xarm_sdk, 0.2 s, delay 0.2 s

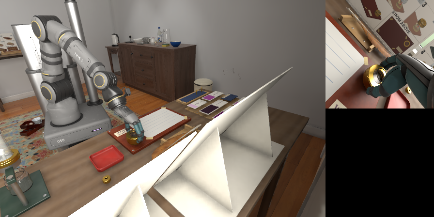R 453 210 776, -1 1 -100, 96 28 -1, 52, tips 13 8 104, 17 73 105, 3 73 105. Base. Camera 966 55 1144, -78 42 -45, 50 87 -5
arm.set_servo_cartesian([452.6, 210.1, 776.2, -179.6, -0.8, 106.2])
arm.set_gripper_position(547)
arm.move_thumb(12.6, 8.2, 104.4)
arm.move_index(17.4, 72.8, 105.0)
arm.move_middle(3.0, 72.5, 105.0)
base.move(0.0, 0.0, 0.0)

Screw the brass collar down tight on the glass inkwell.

arm.set_servo_cartesian([453.4, 211.4, 776.5, -180.0, 0.1, 77.5])
arm.set_gripper_position(394)
arm.move_thumb(15.9, 31.6, 100.4)
arm.move_index(16.6, 55.1, 103.2)
arm.move_middle(3.7, 62.2, 103.3)
